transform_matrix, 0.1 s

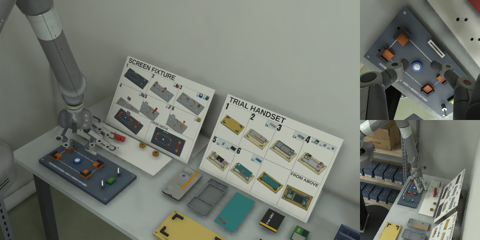R 533 -5 76, 9 6 -99, 45 -89 -1, 40, tips 0 -32 176, 30 122 160, 0 31 178, -30 122 160. Base. Camera -378 -623 964, 79 21 -58, 31 -95 8
matrix: 0.887 0.452 0.092 0.533 0.449 -0.892 0.057 -0.005 0.108 -0.009 -0.994 0.076; gripper: 0.040; thumb: 0.000 -0.032 0.176; index: 0.030 0.122 0.160; middle: 0.000 0.031 0.178; ring: -0.030 0.122 0.160
base: 0.000 0.000 0.000

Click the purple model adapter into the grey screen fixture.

matrix: 0.981 0.180 0.068 0.559 0.176 -0.983 0.052 0.001 0.076 -0.039 -0.996 0.085; thumb: 0.000 -0.033 0.176; index: 0.030 0.125 0.157; ring: -0.030 0.124 0.158
